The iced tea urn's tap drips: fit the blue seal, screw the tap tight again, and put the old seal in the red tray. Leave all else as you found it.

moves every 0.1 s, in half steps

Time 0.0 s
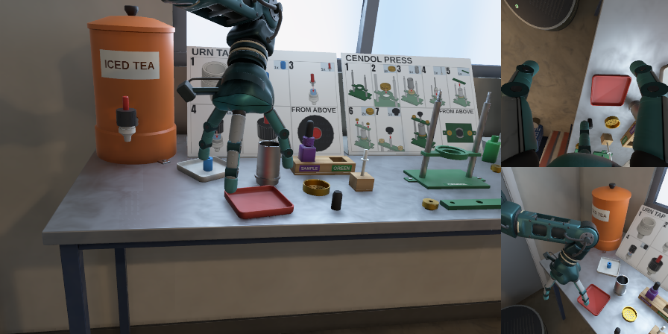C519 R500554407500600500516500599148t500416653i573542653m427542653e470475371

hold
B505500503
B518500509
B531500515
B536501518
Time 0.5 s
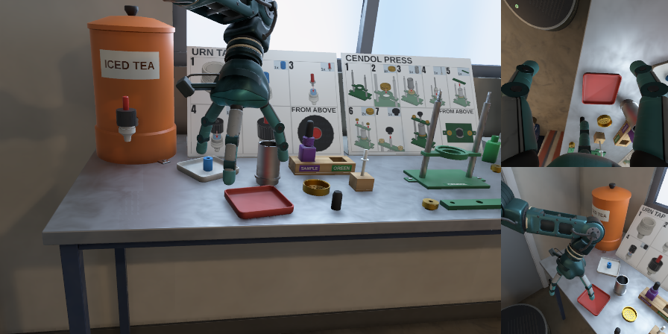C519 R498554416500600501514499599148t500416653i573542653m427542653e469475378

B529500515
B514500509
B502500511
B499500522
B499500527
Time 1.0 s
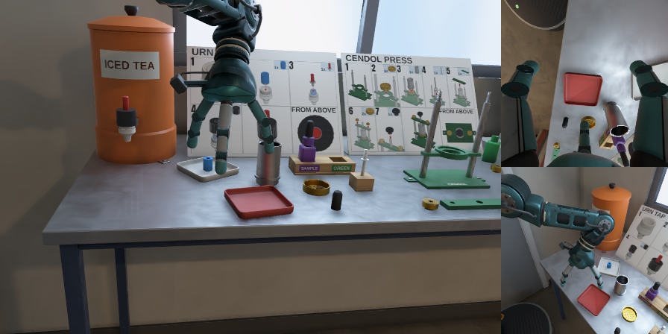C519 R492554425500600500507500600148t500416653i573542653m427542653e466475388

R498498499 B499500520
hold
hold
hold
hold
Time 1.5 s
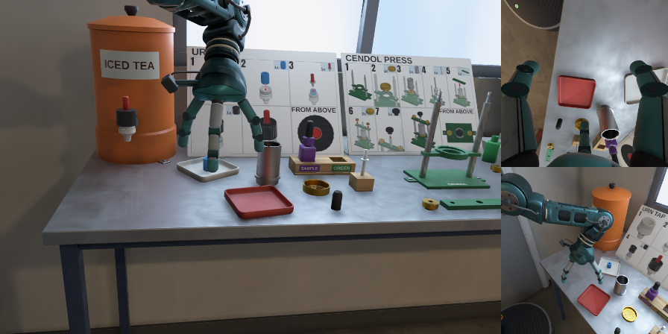C519 R489555428500600500505500600148t500416653i573542653m427542653e463475389

R500496491
hold
hold
hold
hold
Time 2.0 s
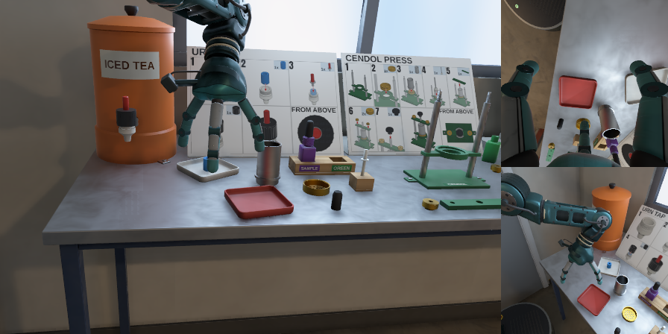C519 R490554427500600500505500600148t500416653i573542653m427542653e464475388

hold
R500488521505510498500t500504500i497498500m503498500
R496478546509520496500t500509500i492495500m508495500
R485476567515534492500t500512500i490494500m510494500
R471482575518544492500t500510500i491495500m509495500
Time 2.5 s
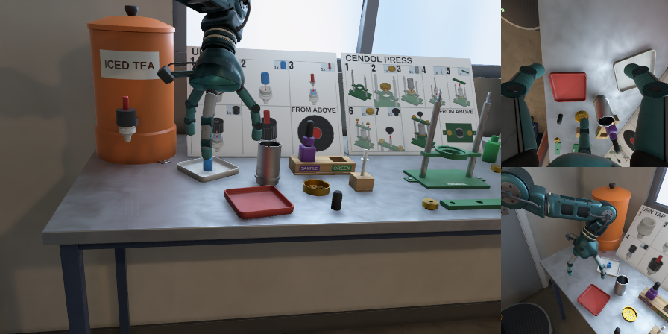C519 R488551437505600508523491597131t500426653i564537653m436537653e464471392

R455488571517552493500t500507500i491495500m509495500
R439492558515556497500t500505500i491495500m509495500
R426496540512560499500t500505500i491495500m509495500
R418498526506560501500t500506500i491495500m509495500
R415496515504560502500t500507500i490494500m510494500
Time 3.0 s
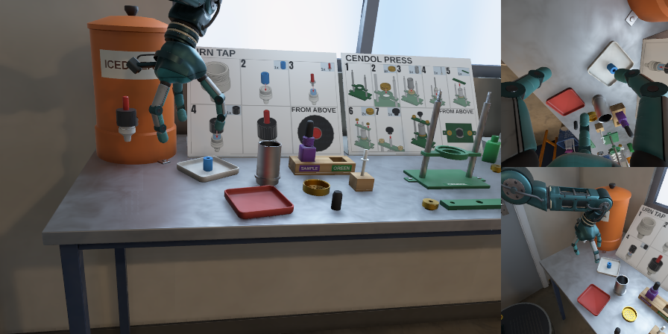C519 R471549450513598512567482572105t500436653i551529653m449529653e457471395

R412494507504560502500t500508500i490494500m510494500
R414488504505562503500t500508500i490494500m510494500
R415482502506560501500t500508500i490494500m510494500
R423470504508552498500t500508500i490494500m510494500
R428458507506544497500t500508500i489494500m511494500
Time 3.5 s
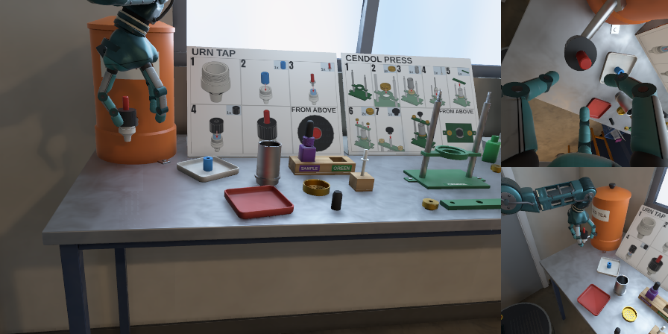C519 R449544451519598509593479529074t500448653i536521653m464521653e446481387

R440440511505532496500t500510500i495497500m505497500
R451430515501520494500t500512500i495497500m505497500
R465436515497508494500t500512500
R476452515496502495500t500503499i494497498m506497498
R486478509t500512496i482490493m518490493
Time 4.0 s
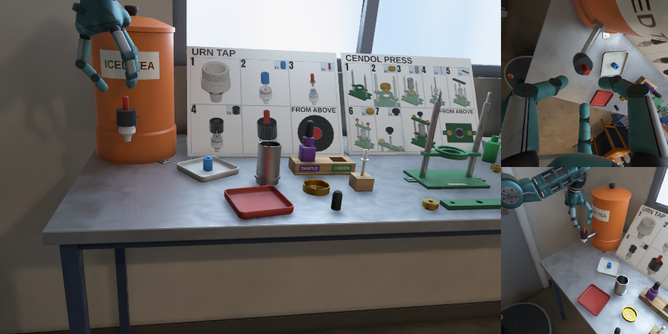C519 R439529455525597506595474518052t500461652i528516652m472516652e440480389

R493496505496498498500t500502500i499499500m501499500
R497504501t500510498i492495497m508495497
Rt500499502i509505503m491505503
Rt500499501i507504502m493504502
hold
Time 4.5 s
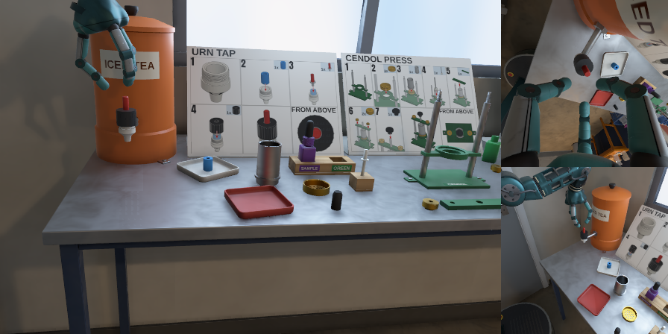C519 R438529455525597505595474519047t500467652i527516652m473516652e439478390

R502502501
R504510509500498509500
R507518517499496515500
R507526520499494511500
R507532517501494503500
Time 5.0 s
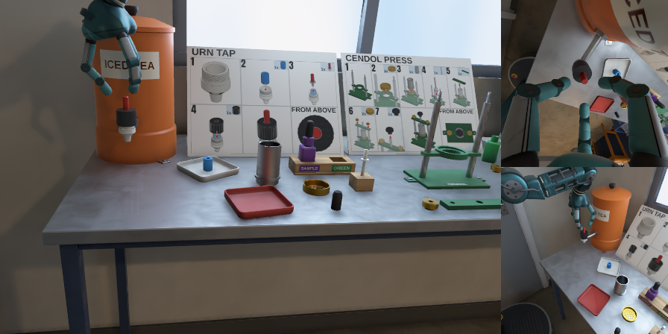C519 R440534458519598505596481522051t500466652i529517653m471517652e441476393

R500538513502498496500
R495542509
R494546506500500496500
R499546502501500498500t500503500i497499500m502499500
R500536500t500508500i493496500m507496500
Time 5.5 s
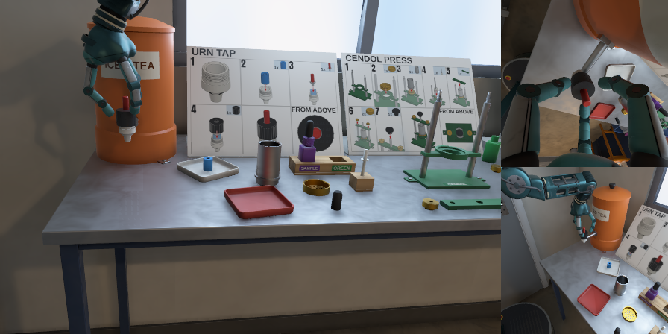C519 R439545460521598505595478522049t500468652i528516653m471517653e441473396

R503526499t500503499i496497499m504497499
R500512500t500513495i483490493m518490493
Rt500524489i471483483m529483483
Rt500531484i464479475m535480475
Ri466480475
R500500500500494500500
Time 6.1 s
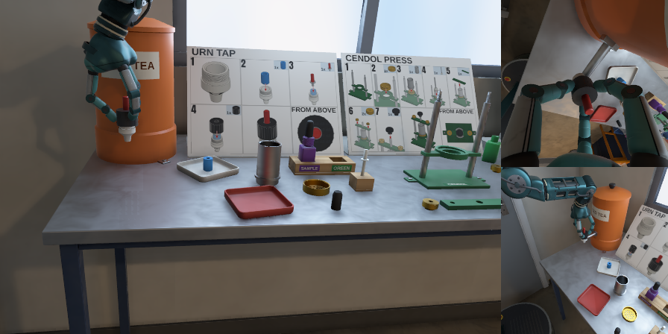C519 R439547460521598506595479523033t500474651i521512651m479512651e441473396

R502500501500454500500
R503498499501408498500i467481476
R503498499501382498500
R504498502499376497500
R504498502499376497500
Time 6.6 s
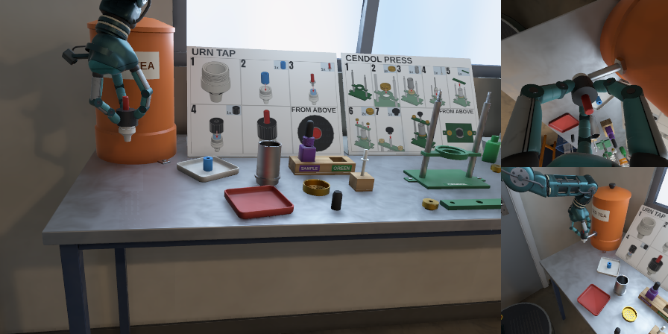C519 R439547460511598519554478581033t500474651i521512650m479512650e440468401

R504498502501376498500
R504498502501376498500
R504498502501378498500
R503498504501378498500
R501498503501378498500
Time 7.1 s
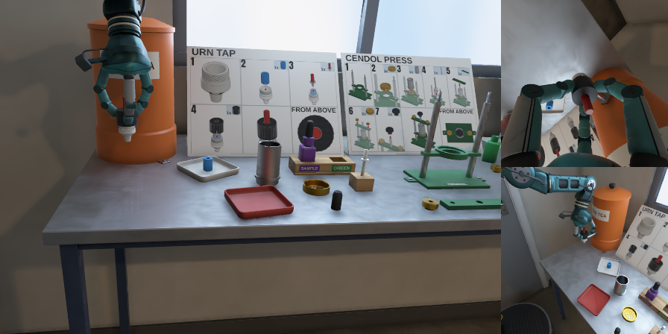C519 R439547460489598519453478585033t500474651i521512651m479512650e438467401

R501498503503378499500
R501498503503378499500
R501498503503378499500
R501498503503376499500
R501498503502378501500
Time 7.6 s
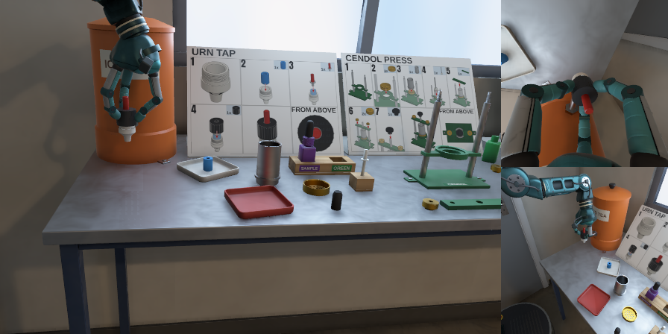C519 R439547460478598499402478497033t500474651i521512651m479512650e436474395

R499500502500378500500
R499498502500378500500
R499498502502384501500t500522490i473484484m526485484
R500498500502420501500t500508497i490494496m510494496
R502500501502462501500t500499500i500500501m500500501
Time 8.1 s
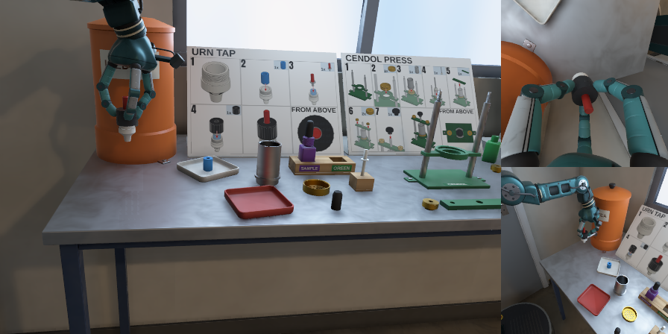C519 R439547460489598482448479417034t500474651i521512651m479512651e437479390

R502500501499486502500t500499500i501500500m499500500
R502500501499502502500t500498500i501501500m499501500
R501502498499546502500t500498500i501501499m499501499
R502502496500592500500t500498500
R500500496500618500500i501501499
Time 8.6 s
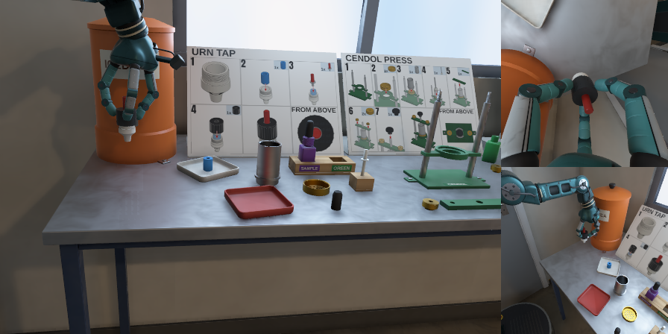C519 R439547460484598485429478433040t500470651i524514651m476514651e437478391

R499500497500624500500t500501500
R499500497498624499500t500501500m499501500
R500500500498624499500
R500500500500624500500
R498500499500622500500
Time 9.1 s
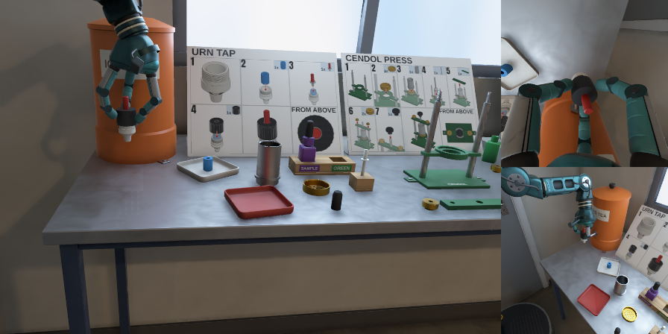C519 R439547460479598508408478533041t500470651i525514651m475514651e436472397

R498498499499622502500
R498498499499624502500
R500500500499624502500t500501499
R500500500498622499500
R500500500500622500500
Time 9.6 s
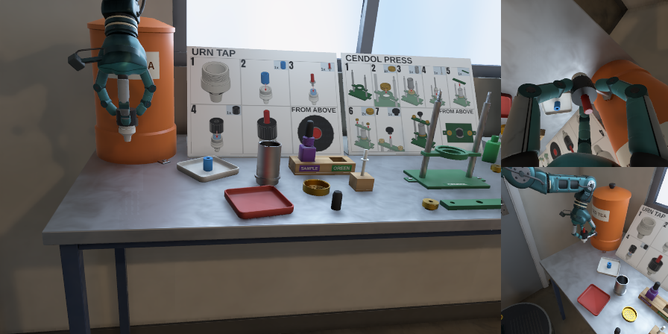C519 R439547460497597522488478597042t500470651i525514651m475515651e438466402

R499498502499624502500
R499500502499624502500
R499498502499624502500t500496502i501501502m500500502
R500500500502624501500i499499502m501499502
R502500501500616500500m502499501
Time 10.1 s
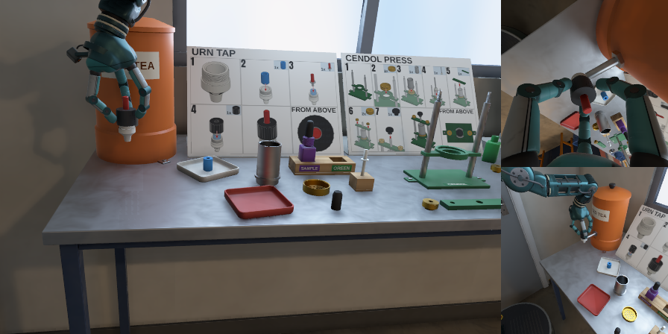C519 R439547460518597513581478554044t500467652i526515652m475515652e440470399

R500502500499578502500i496498500m504498500
R500500500500528500500t500505499i495497498m505497498
R501500498502460501500t500516495i483490492m518490492
R501500498502408501500t500527489i472484482m530483481
R501500498500382500500t500530485i465480474m536479473
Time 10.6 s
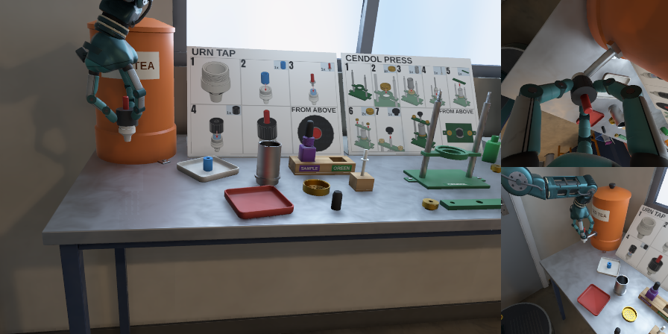C519 R439547460518598512583478551034t500472651i520512651m479512651e441470398

R501498498501378498500m535480474
R503498499501378498500t500527486i467481476m534481475
R503498499499378497500t500526487i468481477m533481476
R502498501499376497500
R502498501500378500500
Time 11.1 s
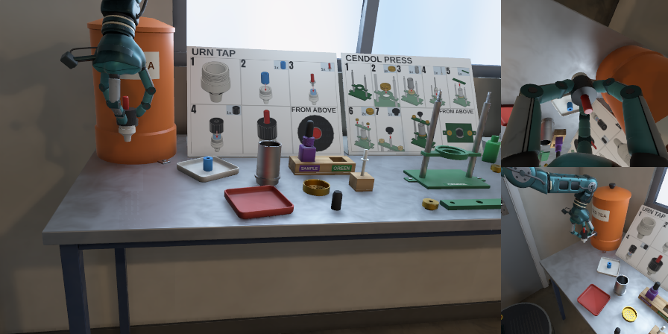C519 R439547460498598522493478597033t500473651i520512651m480512651e438466402

R502498501500378500500
R502498501501378498500
R502498501501378498500
R502498501503378499500
R502498501503378499500
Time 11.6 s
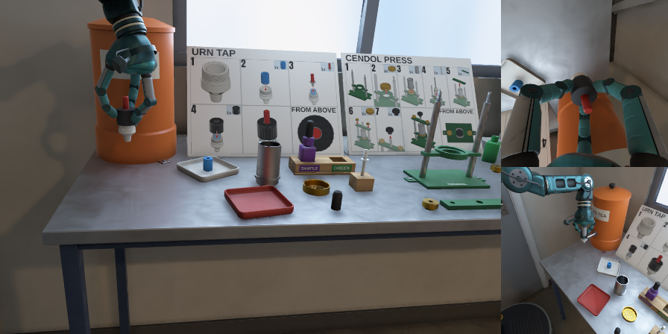C519 R439547460480598508410478538033t500473651i520512651m480512651e436471398

R502498501503378499500
R501498503500378500500
R501498503500378500500
R501498503502378501500
R501498503502384501500t500520491i474486484m526486484
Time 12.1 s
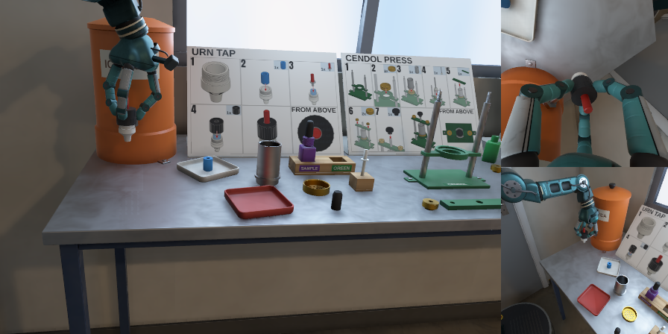C519 R439547460483598486424478438033t500473651i520512651m480512651e436477391

R503498504502420501500t500507498i491495496m510495496
R504498502502460501500t500499500i500500501m500500501
R502498501500486500500t500498500i501500500m499500500
R502500501500494500500t500498500i501501500m499500500
Rt500498500i501501499m499500499
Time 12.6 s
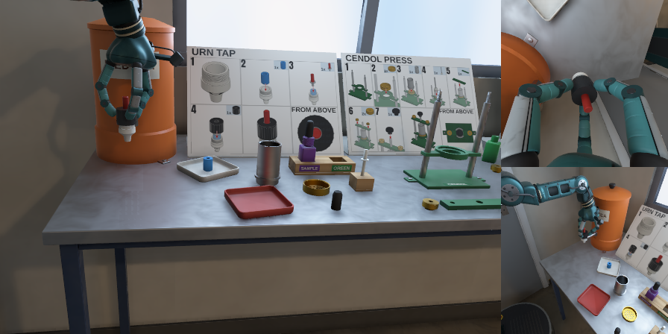C519 R439547460491598482454479414038t500471651i523513652m477513652e437479390

R500500500499500502500t500498500i501501499m499501499
Rt500500499
Rt500501500m500500499
hold
Rt500501500
R501500498500526500500
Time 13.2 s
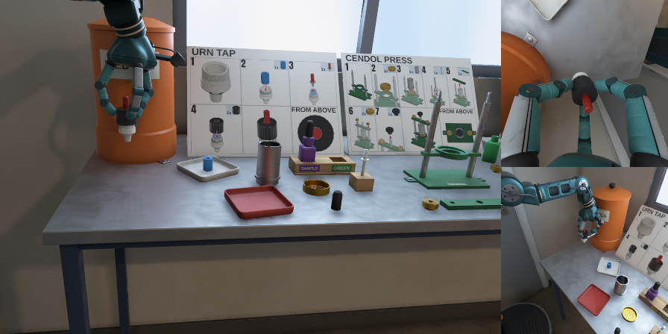C519 R439547460490598481453479414040t500470651i524514651m476514651e437479390

R501500498500572500500
R501500498500608500500
R501500498500622500500
R499502497500624500500
R498500499500624500500t500499501i503502501m497502501
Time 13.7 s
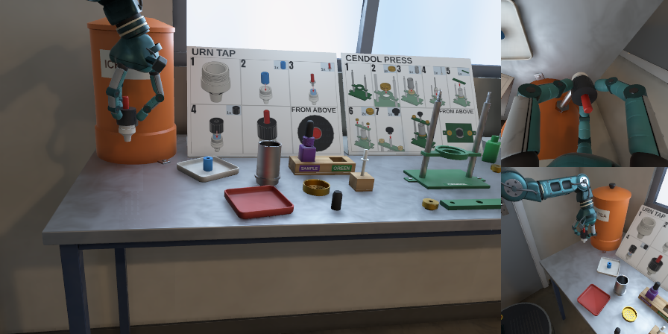C519 R439547460478598499403478490040t500470651i524514651m476514651e436476393

R498500499497622501500
R500498500499622502500t500499501
R500500500500624500500t500499500
R500500500498624499500
R500498500497624501500t500499500i501501500m499501500
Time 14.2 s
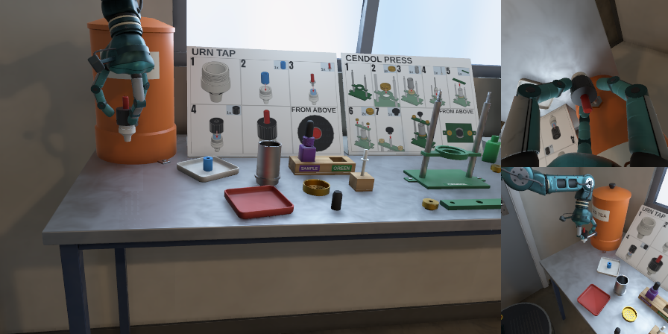C519 R439547460489598519448478582046t500469652i527515652m473516652e437469400

R498498499499622502500
R498500499500622500500
R500500500500622500500t500499500i501501500
R502500501500624500500t500499501
R502500501499624502500i501501501
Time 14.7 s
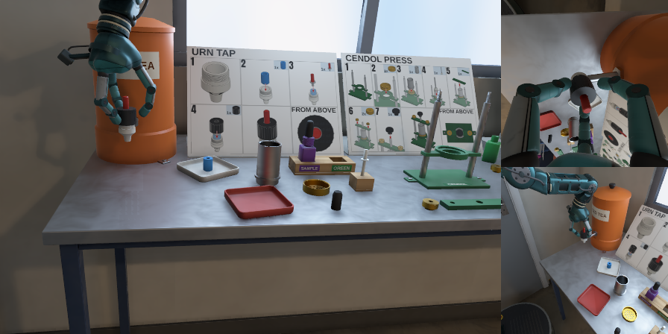C519 R439547460512597519550478584048t500467652i528516652m472516652e439467401

R500500500501622503500t500503501i497498501m503498501
R499500502502624501500t500505500
R500500500500600500500t500505500i495497500m504498500
R500498500499556502500t500501500i495497500m505497500
R502500501502494501500t500508497i490494496m510494496
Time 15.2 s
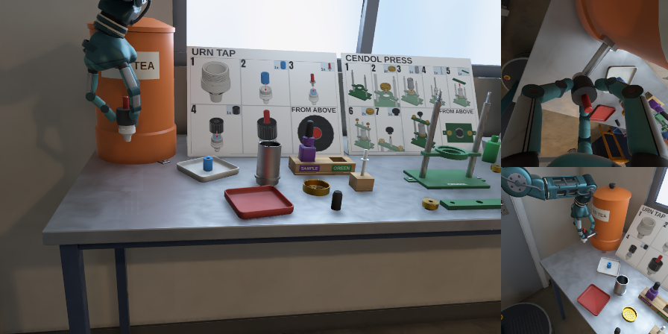C519 R439546460521598505595479524039t500471653i523513653m476514653e441472397

R503500499502432501500t500518492i480488489m520488489
R503500499500392500500t500518492i481489489m520489489
R503498499500378500500t500520491i479488488m521488488
R503498499501376498500t500523490i476486485m525486485
R503498499501376498500t500524489i474485484m527484484
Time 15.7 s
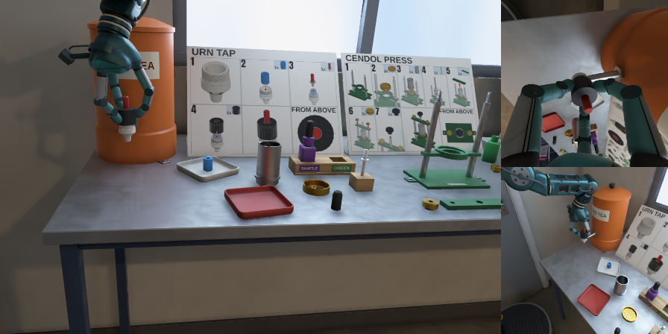C519 R439547460507597521535478591033t500473652i521512651m479512651e440468401

R504498502499376497500i474485483m527484483
R504498502499376497500
R504498502501378498500i474485484m526485484
R503498504501378498500
R503498504501378498500
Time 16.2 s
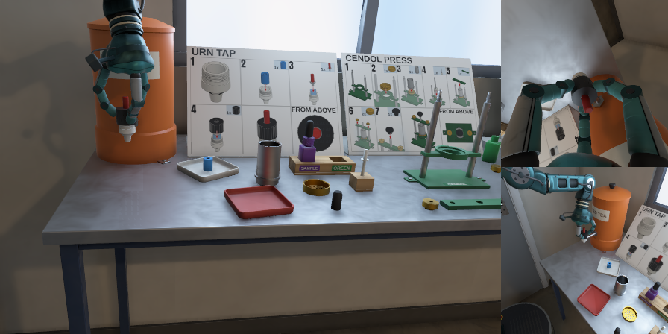C519 R439547460485598516435478573033t500473652i521512651m479512651e437467401

R501498503503378499500
R501498503503378499500
R501498503503378499500
R501498503502378501500
R501498503502378501500
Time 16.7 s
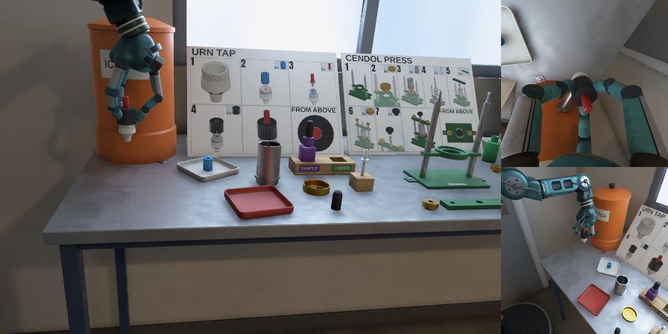C519 R439547460479598494405478476033t500473651i521512651m479512651e436475394

R499498502500376500500
R499498502502378501500
R501498503502402501500t500512496i487492494m514492494
R501498503502442501500t500499500i499500500m501500500
R499498502500476500500i501500500m499500500
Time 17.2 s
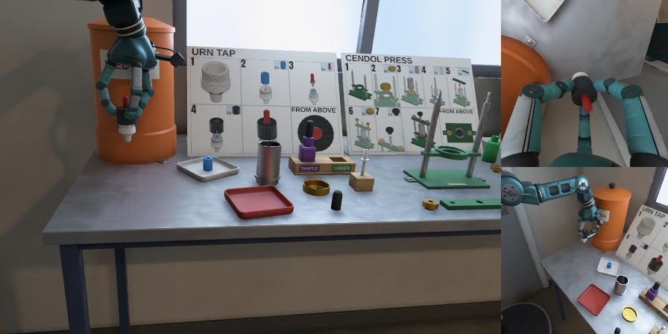C519 R439546460490598482452479415036t500472652i522513652m478513652e437479390

R500498500500490500500t500498500i501501500m499501500
R500500500499522502500i501501499m499501499
R501502498499572502500t500498499i501501499m498501499
R502500496500610500500t500497499i502501499m497502499
R500500496500622500500t500498500m498501500
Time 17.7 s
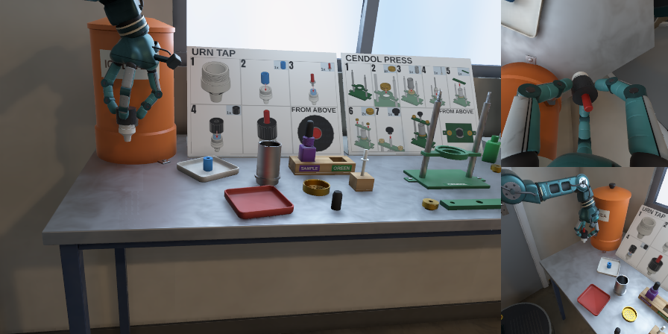C519 R439546460481598490416478450042t500469651i524514651m475514651e437478391

R499500497500622500500i503502501m498501501
R500500500498624499500t500499501i503502501m498501501
R501500498498622499500t500499501i503502501m498501501
R500500500500622500500m498501501
R501500498499622502500
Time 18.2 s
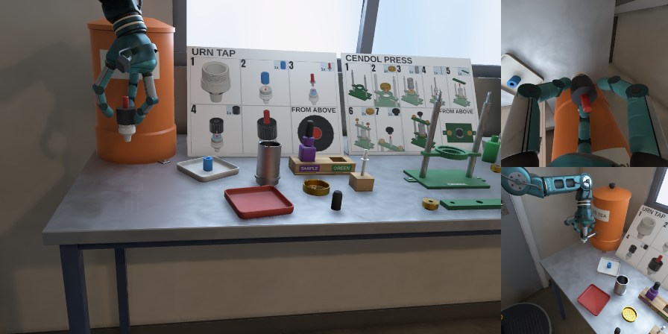C519 R439546460482597513417478552048t500467652i528516652m472516652e436472397

R499500497499624502500t500499500
R498498499497624501500
R498500499498624499500
R499498502500622500500
R500500500500622500500
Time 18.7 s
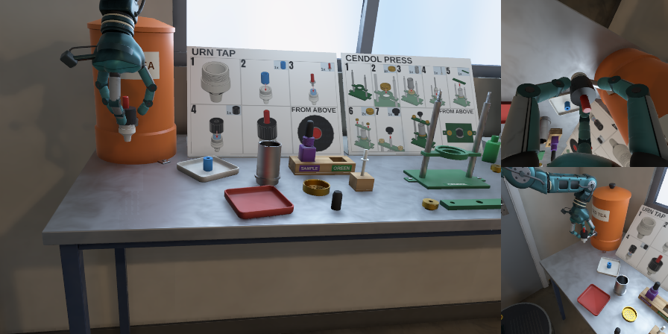C519 R439546460502597522509478597049t500466652i528516652m472516653e438467401

R502500501499622502500
R502500501499624502500
R500500500502624501500t500505500i497498501m505497500
R500500500502624501500
R500500500499598502500i496498500
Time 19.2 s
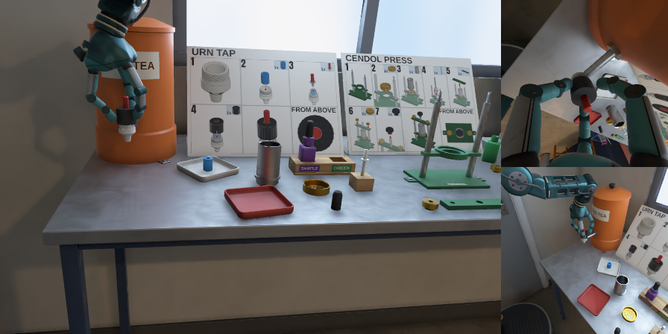C519 R439546460520598508591478536042t500470652i526515653m476514653e440471398

R500500500499556502500t500500501i495497500m503498500
R502500501502520501500t500509497i489493495m511494495
Rt500521491i476486487m525486486
Rt500523489i475485484m527484483
Rt500517493i481489490m521488489
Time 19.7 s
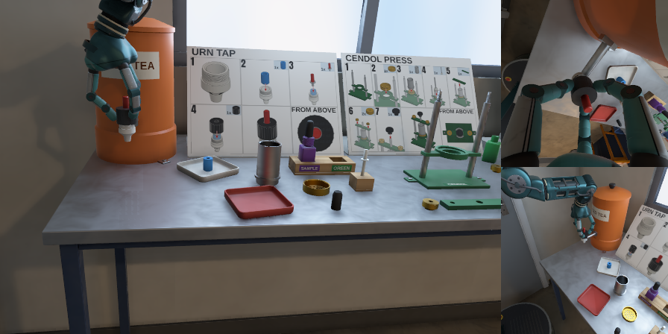C519 R439547460521598505595479522033t500473652i520512651m479512651e441473396

Ri483490490m520488489
R500498500501474498500t500518492i480488489m522487487
R500498500501428498500t500521491i477487487m525485485
R503498499501392498500t500522490i476486485m527484484
R503498499498378499500t500523489i474485484m528484482
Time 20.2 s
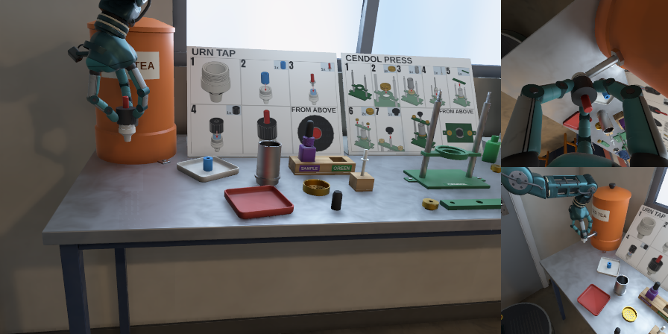C519 R439547460515598516570478568033t500473652i520512651m479512651e440470398

R502498501498378499500m527484483
R502498501501378498500i475485484
R502498501501376498500
R502498501501376498500
R502498501501376498500
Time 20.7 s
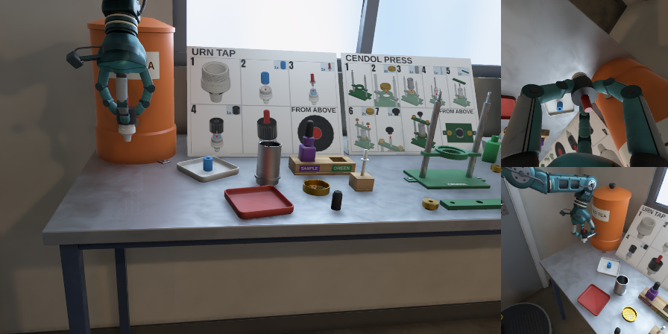C519 R439546460493597521472478593033t500473651i520512651m479512651e438466402

R502498501501378498500
R501498503501378498500
R501498503501378498500
R501498503503378499500
R501498503503378499500
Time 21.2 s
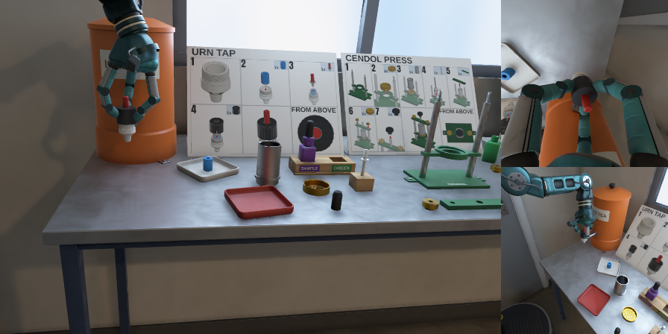C519 R439546460478598504404478518033t500473651i520512651m479512651e436472397

R501498503500378500500
R501498503500378500500
R501498503502378501500
R499498502502378501500
R499498502502402501500t500512496i486492494m515491493
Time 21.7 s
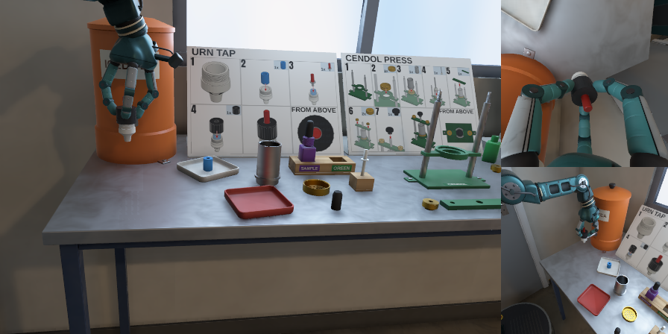C519 R439546460487598483439478424033t500473651i520512651m479512651e437478391

R501498503502442501500t500501500i499500500m501500500
R502498501502474501500t500499500i501500500m499500500
R502500501500490500500t500498500i501501500m499501500
R500500500499522502500t500498499i501501499m499500499
R501500498499572502500t500497499i501501499m499501499
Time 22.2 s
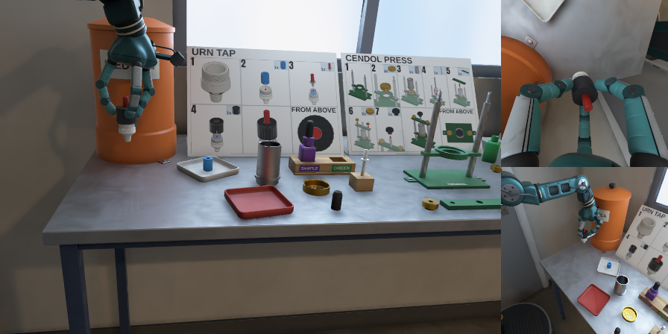C519 R439546460487598483444479420039t500470651i523514651m477514652e437479390

R500502496499610502500t500498500i502501499m498501499
R499502497498622499500m498501500
R499500497498624499500i502501500
R501498498498624499500t500499501i503502501m497502501
R501500498498624499500m497502501
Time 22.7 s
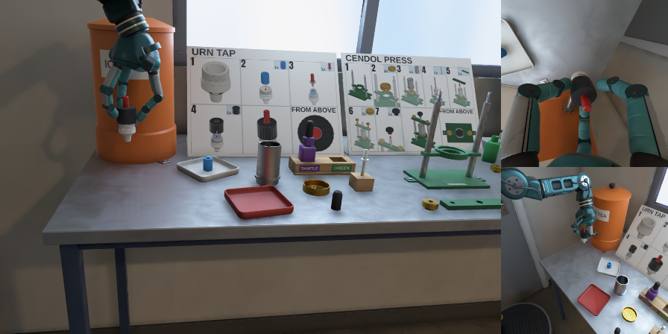C519 R439546460478598503403478512045t500468652i526515651m474515652e436475394

R500500500500622500500t500499501i503502502m497502501
R500500500500622500500t500499500i502501501
R499500497499624502500
R500498500497624501500
R500500500497622501500
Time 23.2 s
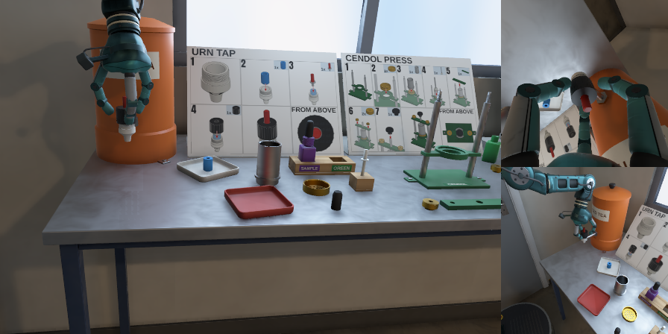C519 R439546460493598521467478592049t500467652i529516652m472516652e437468400

R499498502500624500500
R500500500500622500500
R501500498499622502500
R500500500499622502500
R500500500500624500500t500505500i496497500m504498500
